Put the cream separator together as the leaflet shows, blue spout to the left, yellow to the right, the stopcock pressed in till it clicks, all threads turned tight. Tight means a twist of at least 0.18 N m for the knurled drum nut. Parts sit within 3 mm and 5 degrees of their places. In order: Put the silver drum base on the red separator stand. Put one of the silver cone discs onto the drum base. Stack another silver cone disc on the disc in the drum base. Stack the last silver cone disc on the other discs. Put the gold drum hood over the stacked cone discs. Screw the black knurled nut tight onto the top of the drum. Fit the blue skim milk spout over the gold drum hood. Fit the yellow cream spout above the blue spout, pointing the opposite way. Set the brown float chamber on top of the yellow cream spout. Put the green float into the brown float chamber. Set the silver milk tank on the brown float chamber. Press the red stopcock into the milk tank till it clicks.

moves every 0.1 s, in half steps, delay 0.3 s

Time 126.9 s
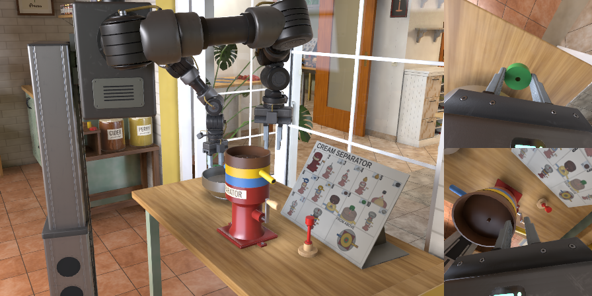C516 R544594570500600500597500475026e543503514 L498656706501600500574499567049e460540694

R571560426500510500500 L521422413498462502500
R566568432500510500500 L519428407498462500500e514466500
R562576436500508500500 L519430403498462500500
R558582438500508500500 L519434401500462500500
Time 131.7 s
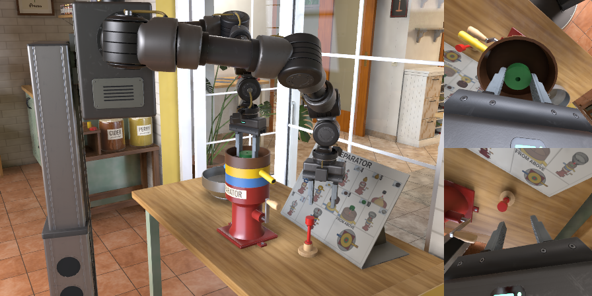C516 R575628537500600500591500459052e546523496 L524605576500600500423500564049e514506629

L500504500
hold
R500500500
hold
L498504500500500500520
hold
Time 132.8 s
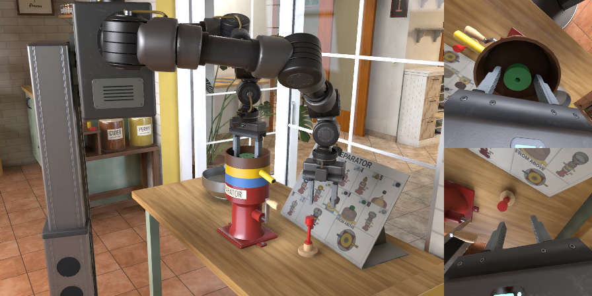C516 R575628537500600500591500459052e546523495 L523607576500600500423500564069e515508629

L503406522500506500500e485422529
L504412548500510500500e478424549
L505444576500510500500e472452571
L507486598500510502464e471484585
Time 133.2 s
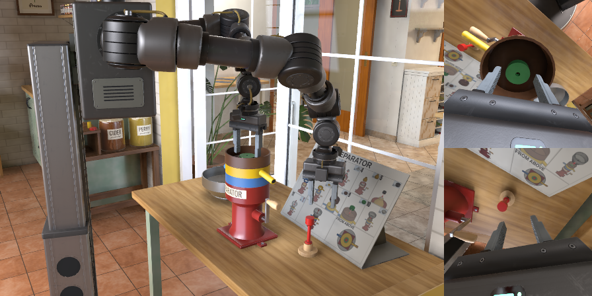C516 R575628537500600500591500459052e546523495 L524600576500600500423500564069e514503630

L510522610500510502500e469508591
L510544608500510500500
L508560604500510500500
L507568596500510500500
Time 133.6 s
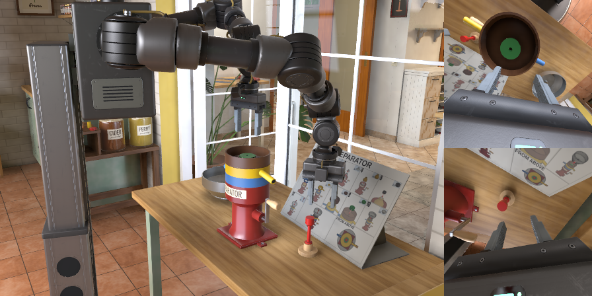C516 R575628536500600500591500459052e546523495 L525588590500600500428500569065e509492643

L507572592500510500500
L509576590500510500500
L509580588502510498500e475550543
L507586586502508498500e477548537
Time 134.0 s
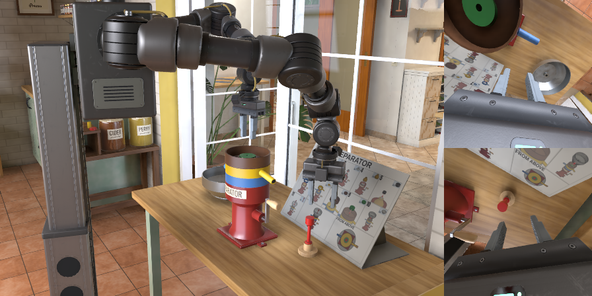C516 R575628537500600500591500459052e546523495 L527600613500600500434500575033e501502662

L507588582500508498500e477554533
L507590576500510500500e471570533
L506590570500510500500e477574523
L504584556500508500500
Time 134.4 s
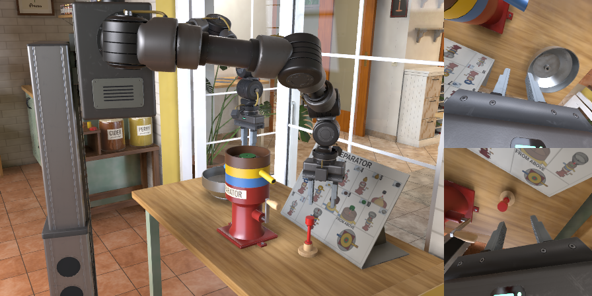C516 R575628537500600500591500459052e546523495 L528614628500600500438500579033e498510668

L503568538500506498500
L503546518500504498500e490540502
L500528506e488532504
L500512500e496520500
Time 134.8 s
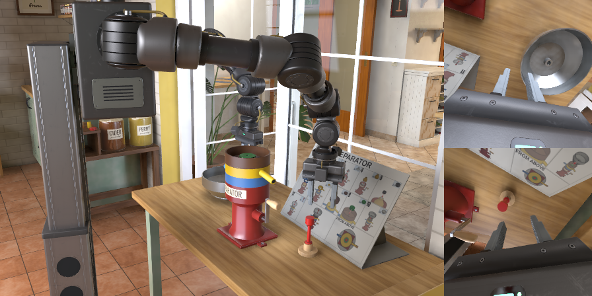C516 R575629537500600500591500459052e546523495 L529633643499600500443500582033e494523672

Le496506502
L500500500
L500500500500502500500
hold
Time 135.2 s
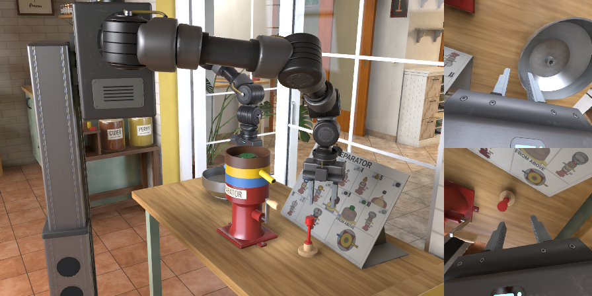C516 R575628537500600500591500459052e546523495 L530639645500600500445500583033e492530673

hold
hold
hold
hold
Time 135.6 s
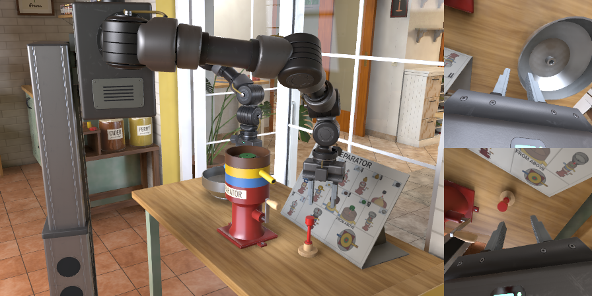C516 R575628537500600500591500459052e546523495 L530640645500600500446500584033e492530673

L500498498
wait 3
L490522494
L482542487
L477558485
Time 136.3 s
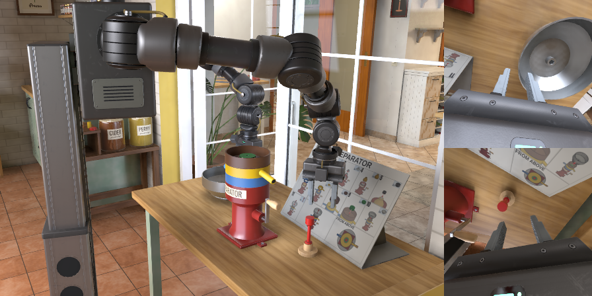C516 R575628537500600500591500459052e546523495 L530639645500600500446500584033e492530673

L486558488
L490558494
L496552496
L500538500
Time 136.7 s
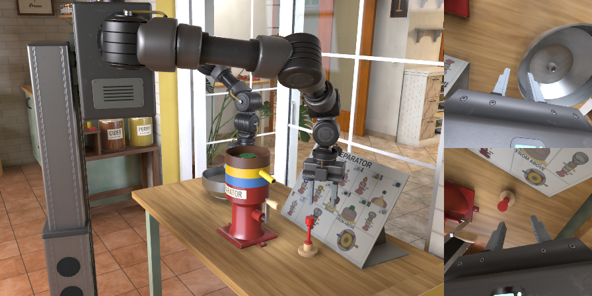C516 R575628537500600500591500459052e546523495 L526649643500600500446500584033e492537671

L500526500
L500512500
hold
hold
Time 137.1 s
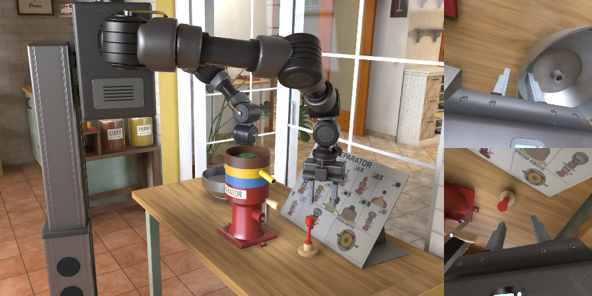C516 R575628537500600500591500459052e546523495 L526658642500600500446500584033e492543667

L500500500502498500466
hold
hold
hold
hold
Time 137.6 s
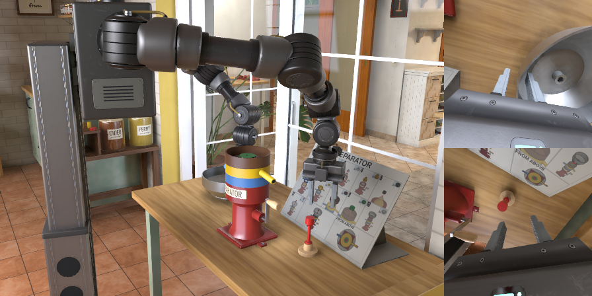C516 R575628537500600500591500459052e546523495 L526658642500600500445500584022e492544667

hold
L500494500500500500500
L500470500500496500500
L500438500500490500500
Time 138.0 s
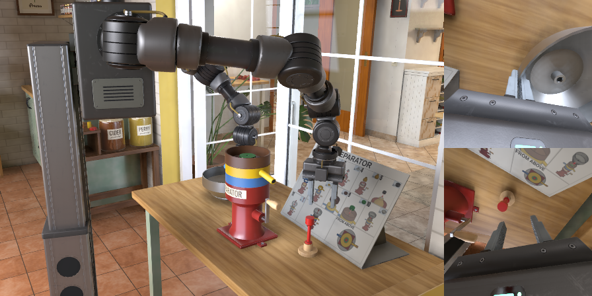C516 R575628537500600500591500459052e546523495 L526658642500600500445500583004e492544667

L502406496502478500500e501436528
L502386492502468502500
L506376486502460502500
L507378480502460502500
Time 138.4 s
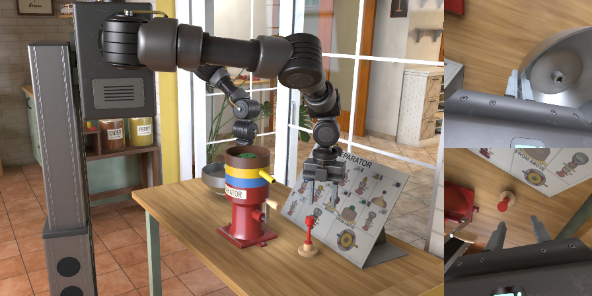C516 R575628537500600500591500459052e546523495 L526651642501600499441501581004e491540670

L511382474502460502500
L513384468500460502500e512434498
L515388461500460502500e522432485
L518388455502460502500e525430477
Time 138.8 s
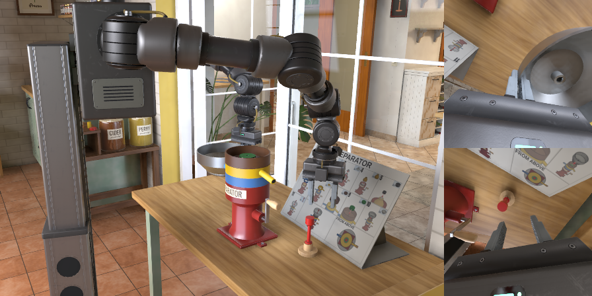C516 R575628537500600500591500459052e546523495 L527627639501600500421501562004e490526675

L520390447502462502500e531416463
L522394441502462502500e534402449
L526396435502460502500e534402441
L526404431502460502500e530410435
